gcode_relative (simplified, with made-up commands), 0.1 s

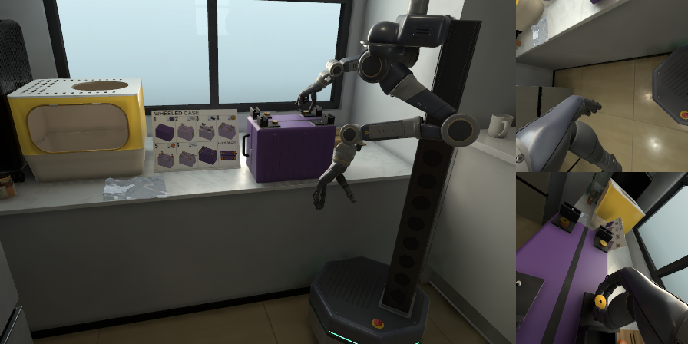R 479 -233 961, 1 1 -100, 90 45 1, 18, tips 15 31 124, 24 64 125, 6 65 125, -10 42 56, -22 42 51. L 128 305 812, -44 26 -86, -90 -4 44, 96, tips 15 12 123, 21 -106 124, 4 -106 125, -13 -107 122, -28 -104 102. Base. Camera -150 1357 1392, 44 -80 -41, -87 -50 3

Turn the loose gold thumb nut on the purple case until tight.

T1 G91 G1 X0.8 Y-0.2 Z-0.2 A0.1 B-0.1 C-7.7 S3.6
